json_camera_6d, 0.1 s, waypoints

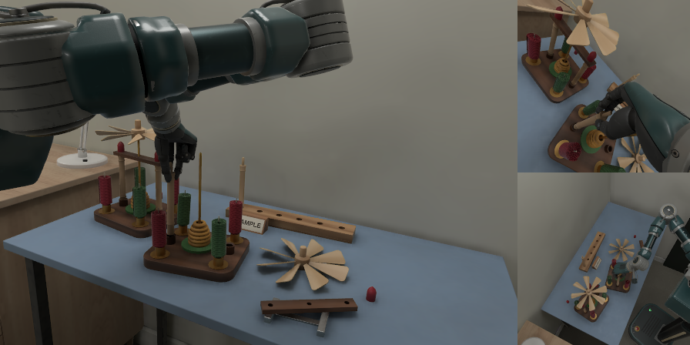R -200 4 855, -6 95 29, 17 -28 95, 8, tips 15 34 124, 24 57 125, 6 58 125, -10 43 56, -22 41 51. Base. Camera 1248, 6 -96 -28
{"arm": {"position": [-0.200, 0.004, 0.855], "rotation": [-0.985, -0.101, 0.143, 0.166, -0.281, 0.945], "gripper": 0.008, "thumb": [0.015, 0.034, 0.124], "index": [0.024, 0.057, 0.125], "middle": [0.006, 0.058, 0.125], "ring": [-0.010, 0.043, 0.056], "little": [-0.022, 0.041, 0.051]}, "base": [0.000, 0.000, 0.000]}

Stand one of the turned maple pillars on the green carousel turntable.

{"arm": {"position": [-0.201, 0.015, 0.857], "rotation": [-0.986, -0.098, 0.135, 0.157, -0.282, 0.946], "gripper": 0.000, "thumb": [0.016, 0.047, 0.120], "index": [0.022, 0.050, 0.123], "middle": [0.006, 0.052, 0.122], "ring": [-0.010, 0.043, 0.056], "little": [-0.021, 0.041, 0.052]}, "base": [0.000, 0.000, 0.000]}
